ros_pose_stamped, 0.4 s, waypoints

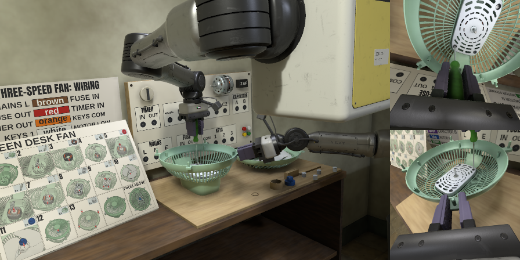R 405 -156 133, 74 62 -26, 65 -76 0, 16. L 571 -96 195, 0 0 -100, -3 100 0, 22. Base. Camera -314 591 431, 77 -60 -20, -62 -78 -6
right_pose: {position: {x: 0.4051, y: -0.1560, z: 0.1331}, orientation: {x: -0.747, y: -0.273, z: -0.570, w: 0.209}}
right_gripper: {position: 0.0157}
left_pose: {position: {x: 0.5708, y: -0.0959, z: 0.1951}, orientation: {x: 0.015, y: -1.000, z: 0.001, w: 0.001}}
left_gripper: {position: 0.0221}
base: {forward: 0.0000, left: 0.0000, turn_left: 0.000}

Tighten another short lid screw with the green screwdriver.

right_pose: {position: {x: 0.4048, y: -0.1558, z: 0.1331}, orientation: {x: -0.746, y: -0.274, z: -0.570, w: 0.209}}
right_gripper: {position: 0.0088}
left_pose: {position: {x: 0.5709, y: -0.0950, z: 0.1940}, orientation: {x: -0.310, y: -0.951, z: 0.000, w: 0.000}}
left_gripper: {position: 0.0140}
